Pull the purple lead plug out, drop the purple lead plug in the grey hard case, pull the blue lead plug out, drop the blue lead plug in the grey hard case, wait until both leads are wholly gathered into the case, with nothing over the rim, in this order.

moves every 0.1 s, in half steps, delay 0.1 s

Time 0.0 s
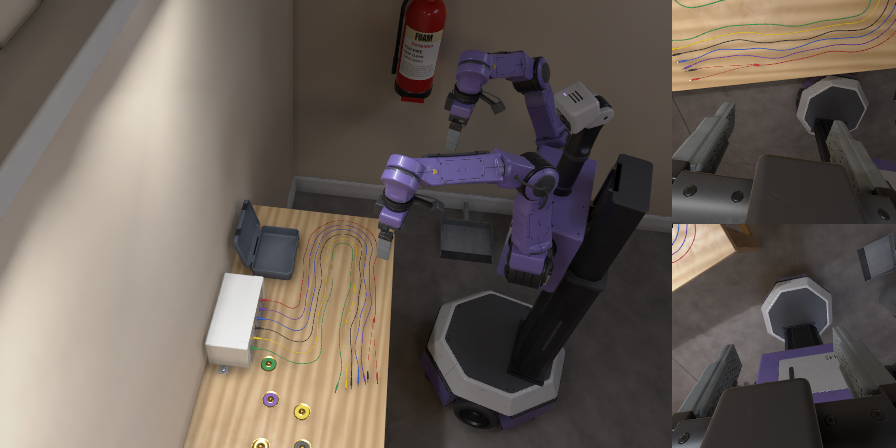C549 R592758555500600500539500592094e649740605 L544768471500600500539500592094e623732492

hold
R500496500 L500496500
R500490500e500490500 L500490500e500490500
R500478500e500478500 L500478500e500478500
R500464500e499464502 L500466500e500462500
R502452501e500452500 L502452501e500452500
R502440501e501446496 L502442501e499448497
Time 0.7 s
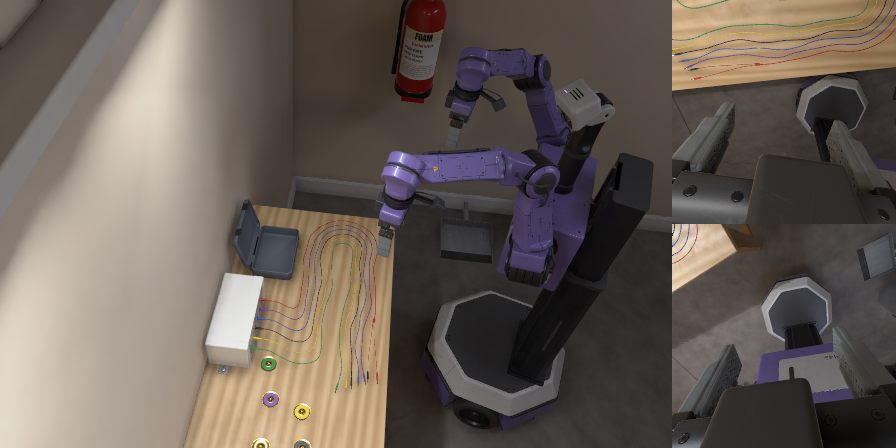C549 R592755555500600500539500592094e649737605 L544765471500600500539500592094e623729492

R500434500e505442491 L500434500e499446496
R500438500e502442492 L500436500e499446497
R500444500e501444496 L500442500e498446499
R500446500e500446500 L500446500e500446500
R500446500e500446500 L500446500e500446500
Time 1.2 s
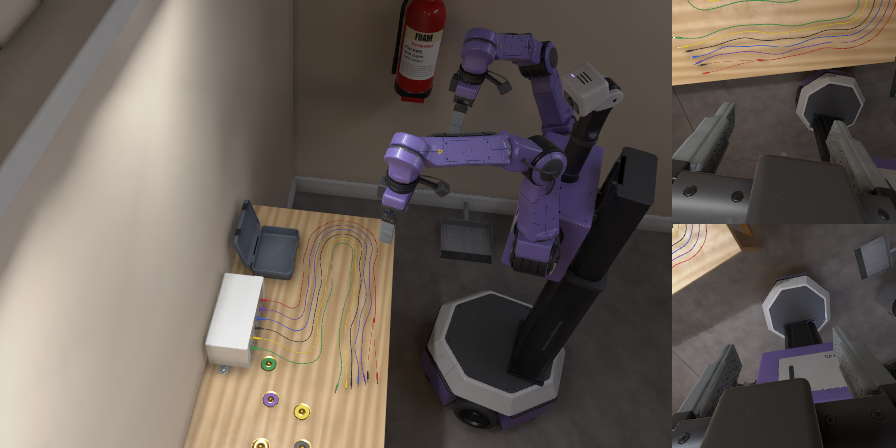C549 R592743555500600500539500592094e649725603 L544753471500600500539500592094e623717492

R500444500e500446500 L500444500e500446500
R500446500e499446502 L500446500e500446500
R500446500e499446502 L500446500e500446500
R500446500e500446500 L500446500e500446500
R500444500e502444501 L500444500e500446500
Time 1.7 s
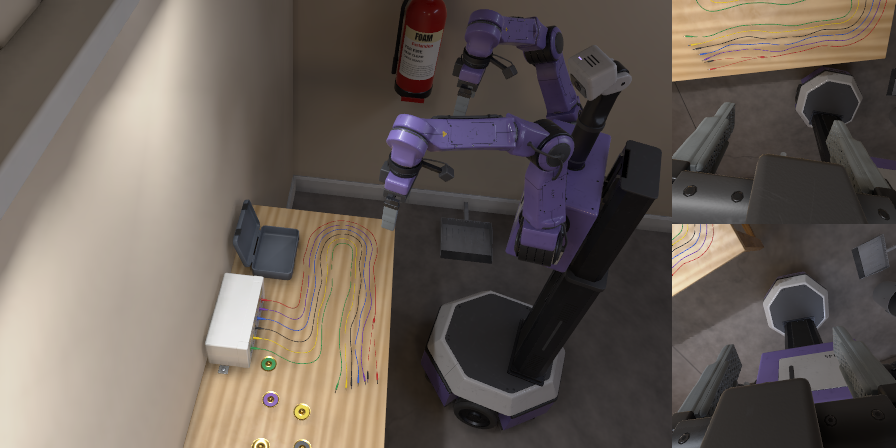C549 R592731555500600500539500592094e649714603 L544741471500600500539500592094e623706492

R500444500e500444500 L500444500e500444500
R500444500e500444500 L502444501e500444500
R500446500e499446502 L502446501e502444501
R500446500e499446502 L500446500e500446500
R502446501e499446502 L500446500e500446500
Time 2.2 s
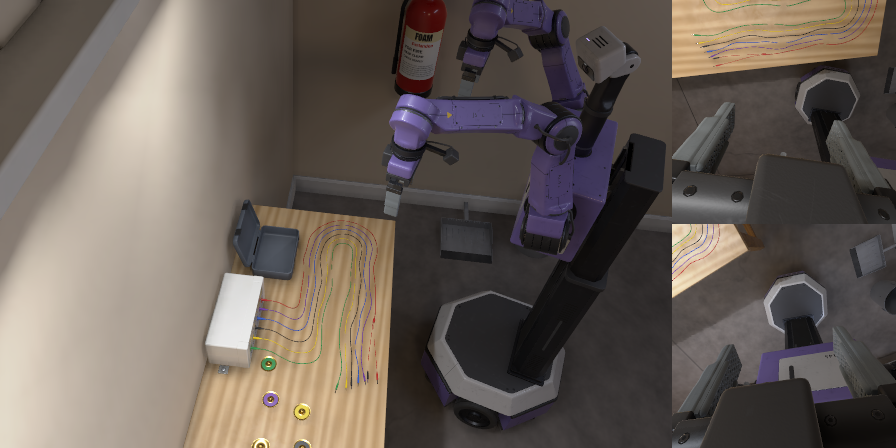C549 R592720555500600500539500592094e649702603 L544729471500600500539500592094e623694492

R502446501e500446500 L500446500e500446500
R500446500e502446501 L500446500e500446500
R500448500e499446502 L500448500e500446500
R500452500e498448508 L500454500e501446503
R500464500e496456511 L500464500e503452505
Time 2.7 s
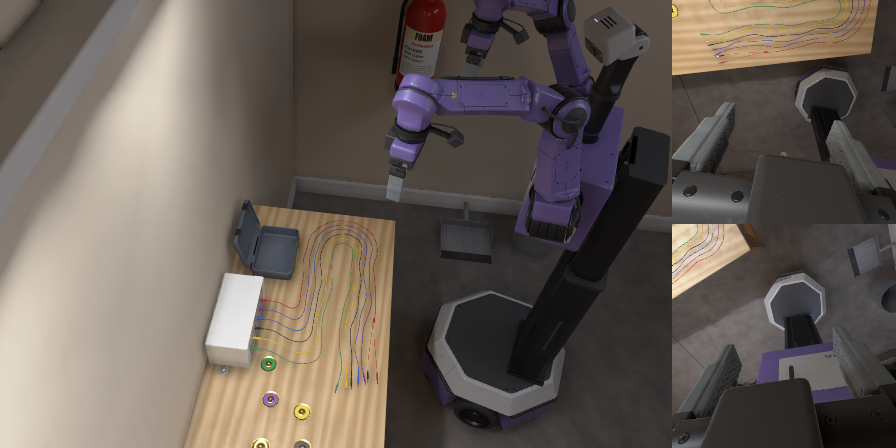C549 R592708555500600500539500592094e649691603 L544718471500600500539500592094e623683492

R500476500e497470510 L500476500e503468505
hold
hold
hold
hold
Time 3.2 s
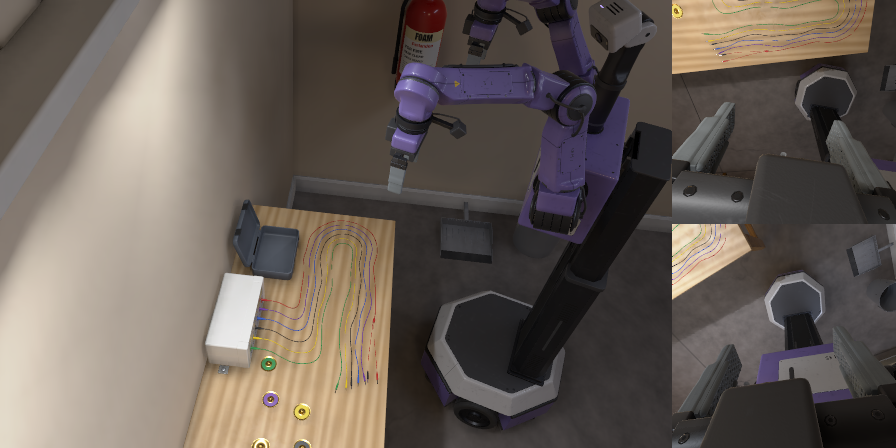C549 R592704555500600500539500592094e649685605 L544713471500600500539500592094e623676492

B508500505
B522500514
B539501525
L486506504 B551501533
B557502536
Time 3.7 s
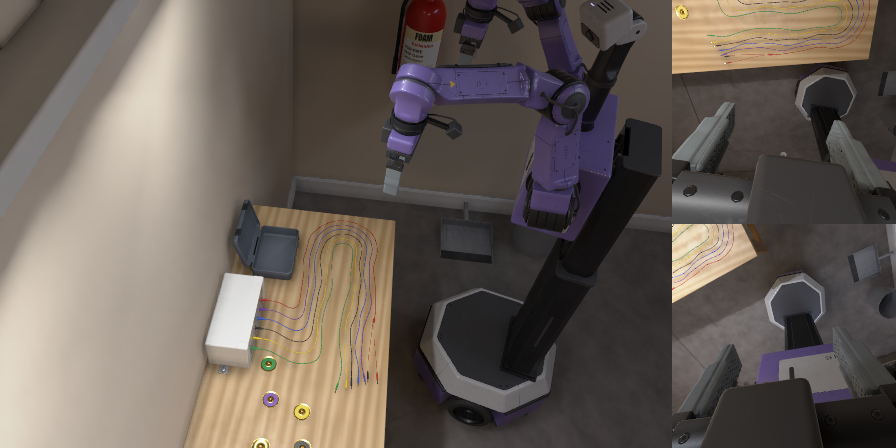C549 R583703554499600500534500594094e639685607 L539713468499600500534500594094e617677493

B556502535
B549502531
B536501522
B519500512
L511494501
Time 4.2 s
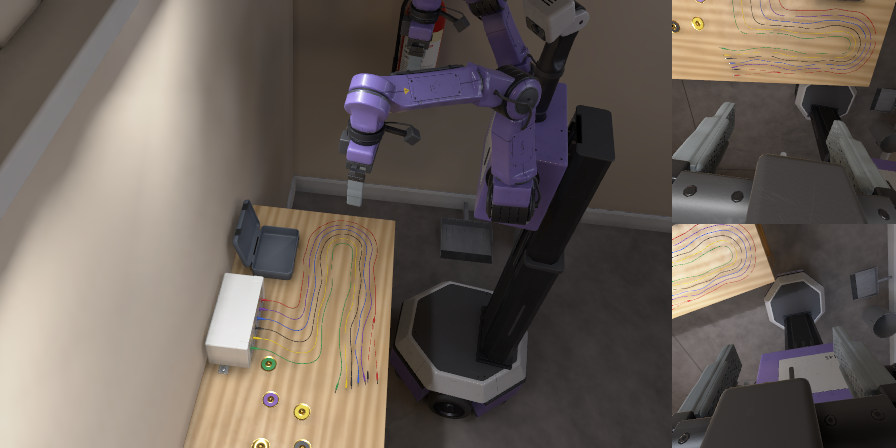C549 R555704552501600500524500597094e606685610 L521714462500600500524500597094e598677495

hold
hold
hold
R493502501
hold
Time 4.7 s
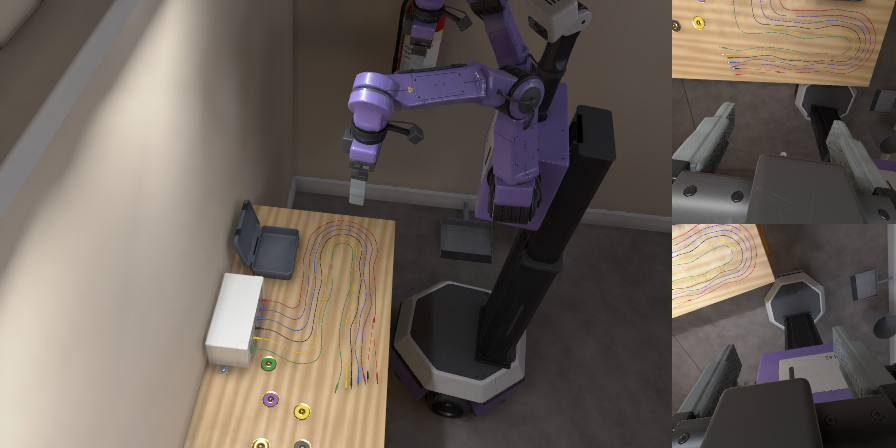C549 R557703552500600500524500597094e605685610 L522713462500600500524500597094e597677495

hold
hold
hold
hold
hold
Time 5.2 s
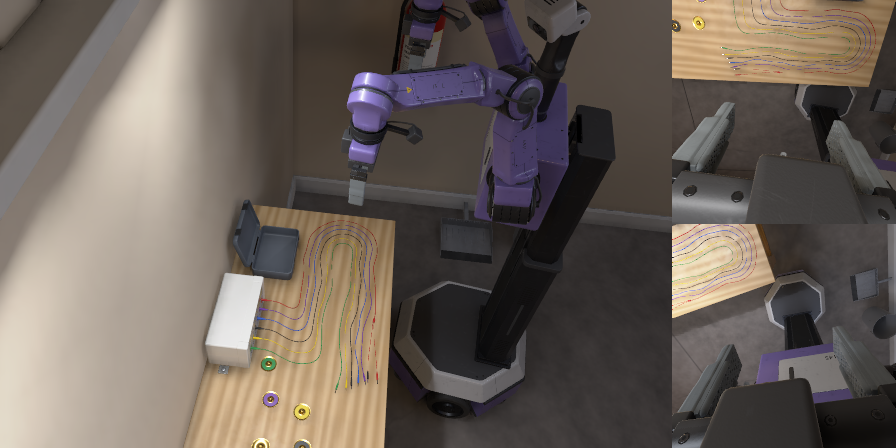C549 R557703552500600500524500597094e605685610 L522713462500600500524500597094e597677495

hold
E493512
E478536
E463562
E455574
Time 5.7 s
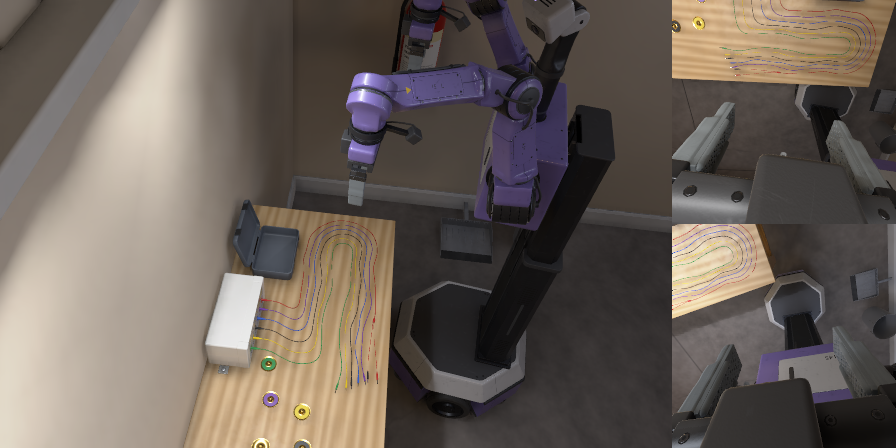C549 R556703552500600500524500597094e605685610 L522713462500600500524500597094e597677495

E462564
hold
hold
hold
hold
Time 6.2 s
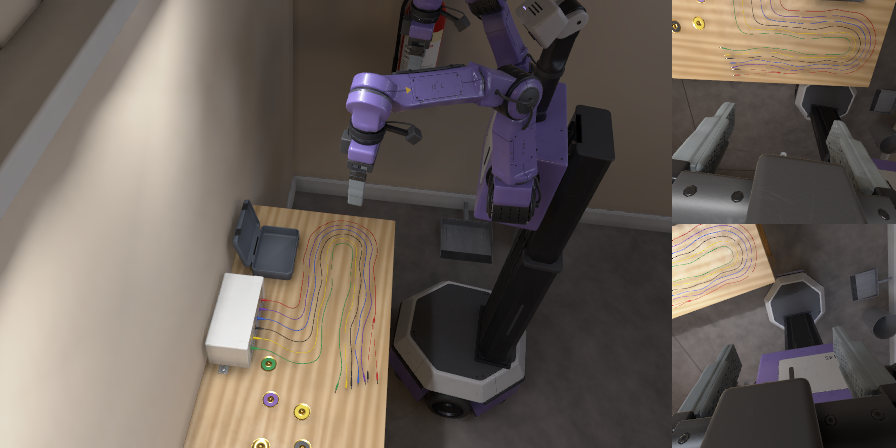C549 R556703552500600500524500597094e604685610 L522713462500600500524500597094e597677495

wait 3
L500502500
L498512501499500496500
L491530502499502489500e484502489
L484554504499502481500e473504478
L480580505499504475500e462508466
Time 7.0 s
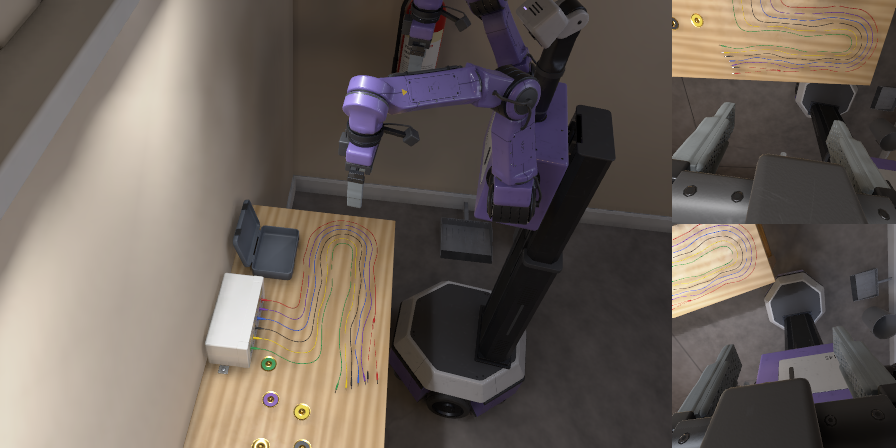C549 R556703552500600500524500597094e604685610 L521716462503600499524500597094e596677495

L477606508498506468500e449514459
L476628512496510463500e439520450
L478642519494514461500e429528441
L482654526495518459500e423538433
L487662532494520461500e419548425
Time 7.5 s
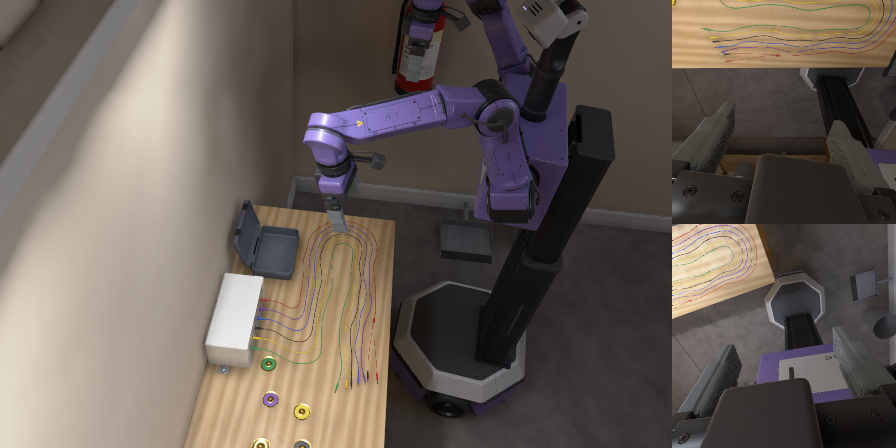C549 R556703552500600500524500597094e605685610 L517740464528596496530496595094e585680486

L489666539497524466500e417560419
L492664543499526475500e423570412
L492656550500526484500e428582407
L489644553504524495500e440590402
L485628554509520507500e451598399
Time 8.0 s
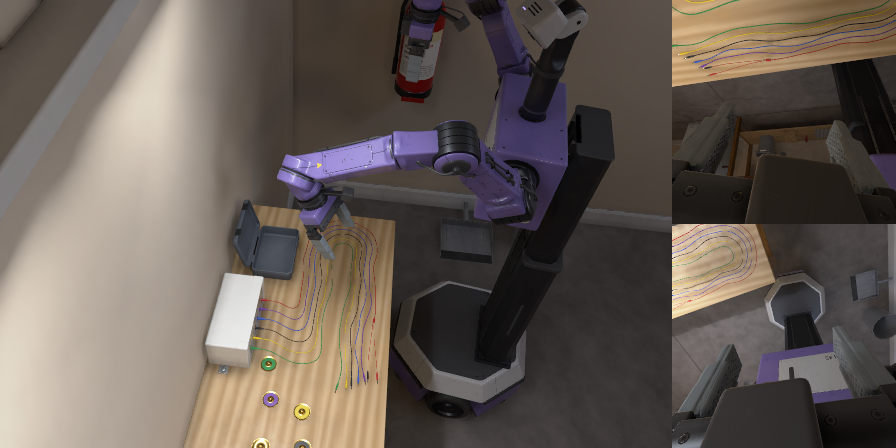C549 R556704552500600500524500597094e605685610 L515775473547587487545490589094e567693470

L475608551512512518500e464604399
L465588542515504527500e480604399
L454568531517494534500e494606401
L442546513518486540500e510604403
L436528492516476546500e524600407
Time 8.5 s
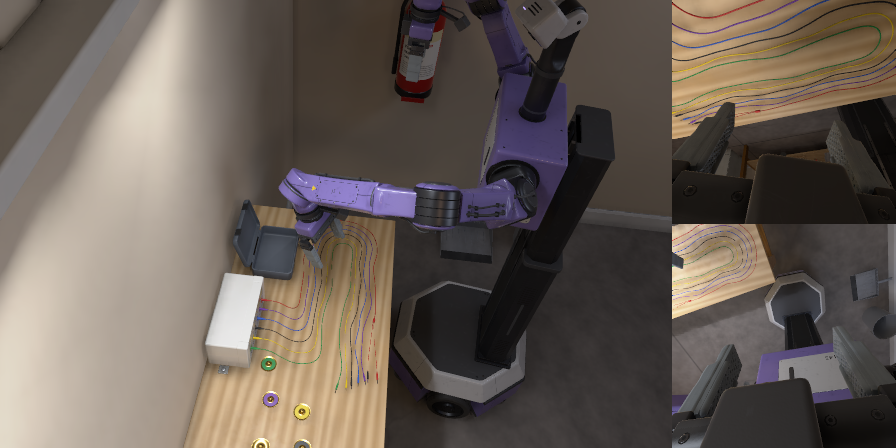C549 R556703552500600500524500597094e605685610 L508795482533594492551489585094e559714450

L430508468513468549500e537592413
L430494447511462549500e547582420
L433482429509460548500e553572430
L439474414507458543500e554558440
L447470406503460540500e554552449
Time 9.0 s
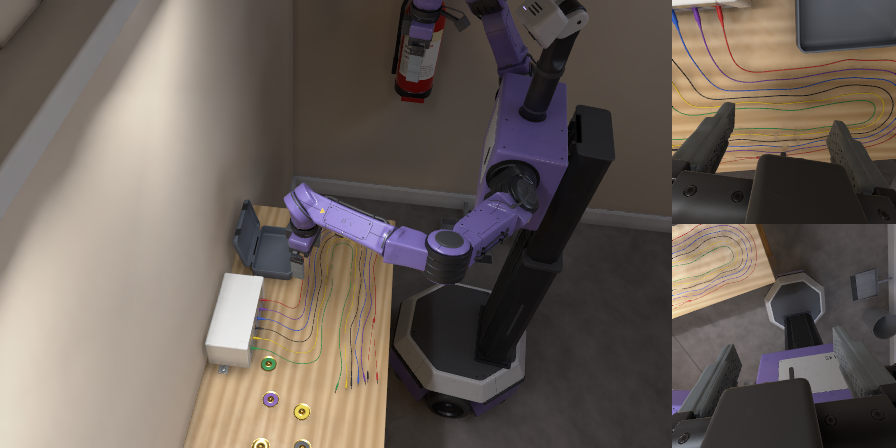C549 R556703552500600500524500597094e604685610 L494796474500600505532495595094e566733432

L457466407500462535500e551538458
L470470415498468531500e545528467
L478474430497474524500e536520475
L487480451498482516500e528512483
L494488471e513510491
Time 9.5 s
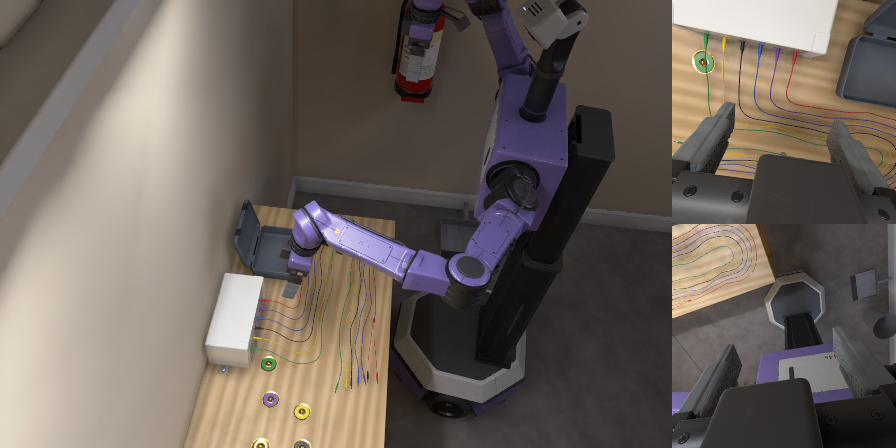C549 R556703552500600500524500597094e605685610 L486790456477597502508499600094e576741424

L497494487499496504500
hold
hold
hold
L483538501500500500460
L466576503500500500460
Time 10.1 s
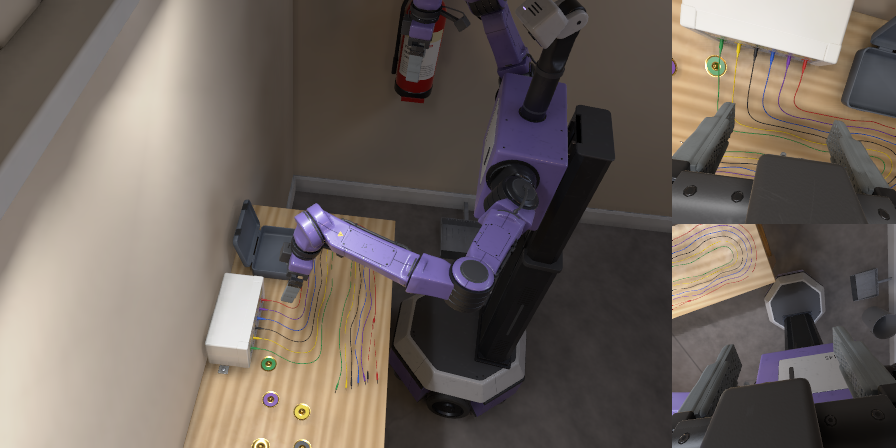C549 R556703552500600500524500597094e605685610 L485789453474597501506500600094e578742422

L451608503500502500460
L447616504500502500462
L449614502
L455610504499502502500
L464596502
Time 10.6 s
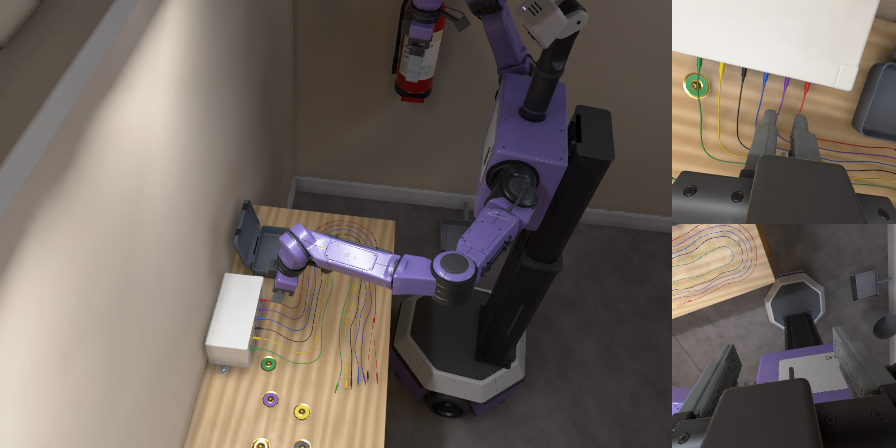C549 R556704552500600500524500597094e605685610 L477808454475597502506500600017e570743428

L475578501
L485550500
hold
hold
L500500500500500500483
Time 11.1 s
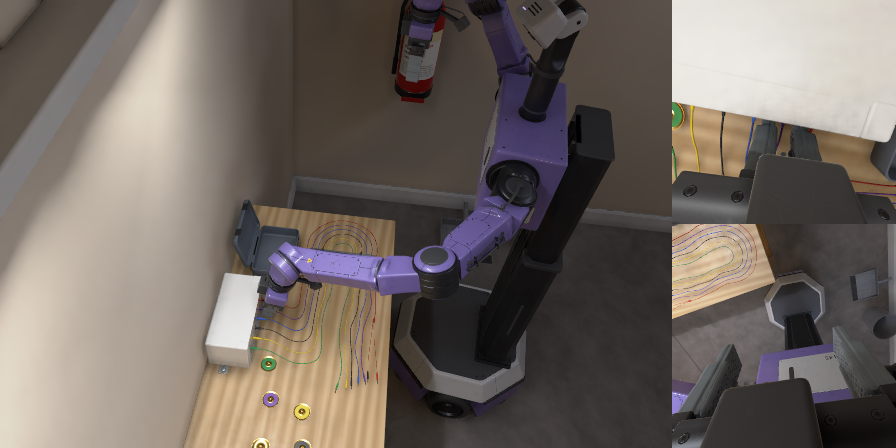C549 R556704552500600500524500597094e605685610 L471823454474597502507500600017e564746433

hold
hold
hold
L502500501
L510500501
L520500502
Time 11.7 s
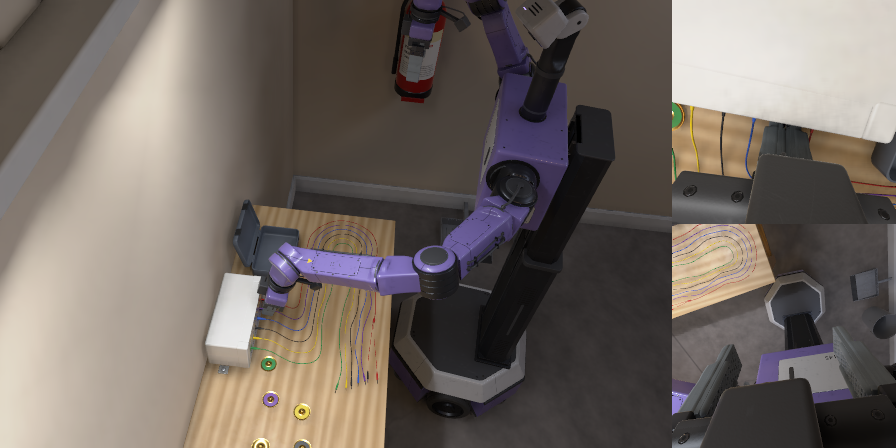C549 R556703552500600500524500597094e604685610 L471823454474597502507500600004e563746433

L535498500
L548498499
L542498499
hold
hold
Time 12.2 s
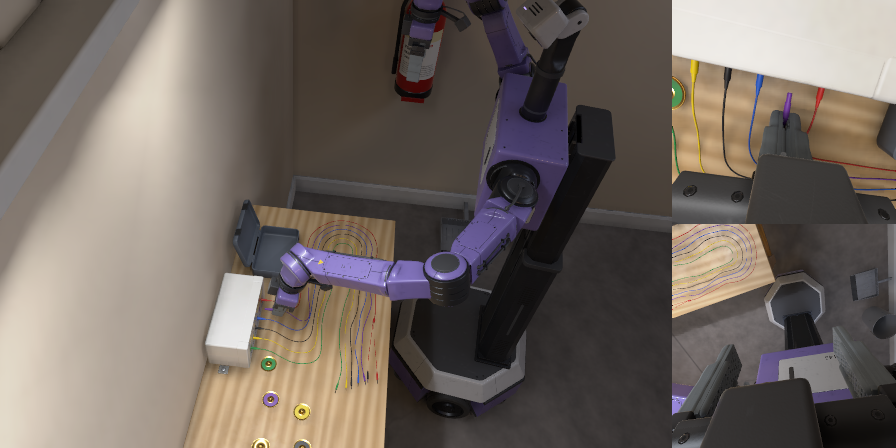C549 R557703552500600500524500597094e604685610 L478823454474597502507500600004e568746428

hold
L500500500
hold
hold
L510468507
